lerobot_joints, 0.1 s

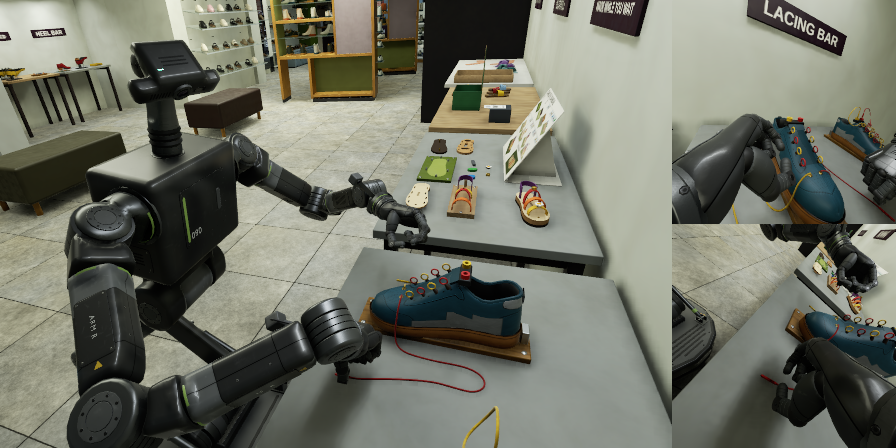R joints 62 44 -47 93 94 -83 -50, 490 -174 23, -1 0 -100, 2 100 0, 6, tips 17 32 106, 18 62 107, 6 43 74, -10 40 66, -22 39 60. L joints 37 38 -26 113 58 -36 45, 550 84 136, 22 -83 -51, -91 1 -41, 4, tips 18 -33 107, 18 -61 108, 6 -43 74, -10 -40 66, -21 -39 60. Torso joints 204. Base. Camera 668 -660 607, -31 82 -47, 94 32 -6
{"right_j1.pos": 61.7, "right_j2.pos": 43.5, "right_j3.pos": -47.1, "right_j4.pos": 93.3, "right_j5.pos": 93.8, "right_j6.pos": -82.9, "right_j7.pos": -50.2, "right_grip.pos": 6, "right_thumb_x.pos": 17.5, "right_thumb_y.pos": 31.6, "right_thumb_z.pos": 106.1, "right_index_x.pos": 18.2, "right_index_y.pos": 61.8, "right_index_z.pos": 107.4, "right_middle_x.pos": 6.5, "right_middle_y.pos": 43.4, "right_middle_z.pos": 74.3, "right_ring_x.pos": -10.0, "right_ring_y.pos": 40.1, "right_ring_z.pos": 66.3, "right_little_x.pos": -21.6, "right_little_y.pos": 38.8, "right_little_z.pos": 59.5, "left_j1.pos": 37.0, "left_j2.pos": 38.0, "left_j3.pos": -26.3, "left_j4.pos": 113.2, "left_j5.pos": 57.7, "left_j6.pos": -36.4, "left_j7.pos": 44.7, "left_grip.pos": 4, "left_thumb_x.pos": 18.0, "left_thumb_y.pos": -33.2, "left_thumb_z.pos": 106.6, "left_index_x.pos": 18.0, "left_index_y.pos": -61.0, "left_index_z.pos": 107.8, "left_middle_x.pos": 6.1, "left_middle_y.pos": -43.5, "left_middle_z.pos": 74.2, "left_ring_x.pos": -9.9, "left_ring_y.pos": -40.4, "left_ring_z.pos": 66.1, "left_little_x.pos": -21.3, "left_little_y.pos": -38.9, "left_little_z.pos": 59.7, "t1.pos": 203.7, "forward.pos": 0.0, "left.pos": 0.0, "turn_left.pos": 0.0}

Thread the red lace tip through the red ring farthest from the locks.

{"right_j1.pos": 60.1, "right_j2.pos": 43.2, "right_j3.pos": -47.8, "right_j4.pos": 92.5, "right_j5.pos": 92.6, "right_j6.pos": -81.7, "right_j7.pos": -51.9, "right_grip.pos": 6, "right_thumb_x.pos": 17.4, "right_thumb_y.pos": 31.3, "right_thumb_z.pos": 106.2, "right_index_x.pos": 18.1, "right_index_y.pos": 61.9, "right_index_z.pos": 107.4, "right_middle_x.pos": 6.3, "right_middle_y.pos": 43.4, "right_middle_z.pos": 74.1, "right_ring_x.pos": -10.0, "right_ring_y.pos": 40.2, "right_ring_z.pos": 66.6, "right_little_x.pos": -21.8, "right_little_y.pos": 38.8, "right_little_z.pos": 59.6, "left_j1.pos": 37.0, "left_j2.pos": 38.0, "left_j3.pos": -26.4, "left_j4.pos": 113.2, "left_j5.pos": 57.7, "left_j6.pos": -36.3, "left_j7.pos": 44.7, "left_grip.pos": 4, "left_thumb_x.pos": 17.8, "left_thumb_y.pos": -32.7, "left_thumb_z.pos": 106.7, "left_index_x.pos": 17.9, "left_index_y.pos": -60.7, "left_index_z.pos": 107.7, "left_middle_x.pos": 6.1, "left_middle_y.pos": -43.5, "left_middle_z.pos": 73.9, "left_ring_x.pos": -9.9, "left_ring_y.pos": -40.8, "left_ring_z.pos": 66.2, "left_little_x.pos": -21.0, "left_little_y.pos": -38.9, "left_little_z.pos": 60.0, "t1.pos": 203.8, "forward.pos": 0.0, "left.pos": 0.0, "turn_left.pos": 0.0}
